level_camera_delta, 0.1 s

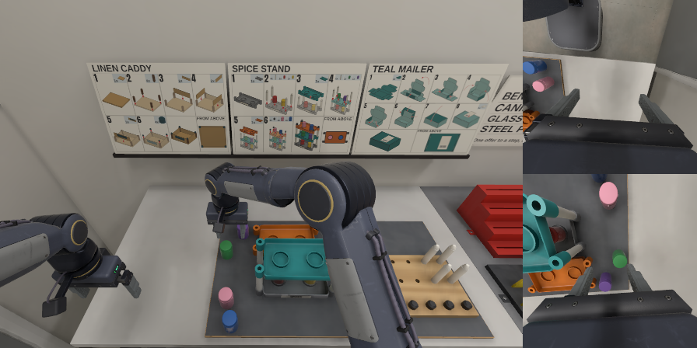R -93 627 440, 1 100 -1, -100 1 1, 62. L -347 571 242, 0 100 0, -100 0 0, 110. Base. Head 0 41. Camera 788, 0 66 75, 100 0 0

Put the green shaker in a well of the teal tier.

R480539514501500500500 L500500500500500500500 B500500500 E499500
